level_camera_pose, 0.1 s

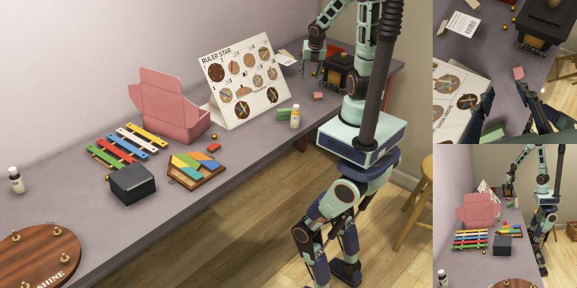R 402 972 1859, 2 94 35, 100 2 -9, 57. Base. Camera 1124, -1 59 81, 100 2 0
R600743715502594535600502491057 B500500500

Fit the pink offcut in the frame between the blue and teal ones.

R609751720503594535599501490057
